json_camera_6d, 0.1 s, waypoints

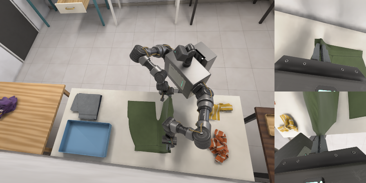R 274 31 1306, 42 35 84, -90 6 43, 4. L 253 461 1248, 3 85 52, -99 -7 16, 7. Base. Camera 2270, -12 -42 -90
{"right": {"position": [0.274, 0.031, 1.306], "rotation": [-0.097, 0.935, -0.342, -0.900, 0.064, 0.430], "gripper": 0.004}, "left": {"position": [0.253, 0.461, 1.248], "rotation": [-0.168, 0.520, -0.838, -0.985, -0.065, 0.158], "gripper": 0.007}, "base": [0.000, 0.000, 0.000]}

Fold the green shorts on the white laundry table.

{"right": {"position": [0.267, 0.029, 1.306], "rotation": [-0.109, 0.935, -0.338, -0.897, 0.054, 0.439], "gripper": 0.002}, "left": {"position": [0.249, 0.459, 1.248], "rotation": [-0.177, 0.523, -0.834, -0.984, -0.075, 0.162], "gripper": 0.005}, "base": [0.000, 0.000, -0.001]}
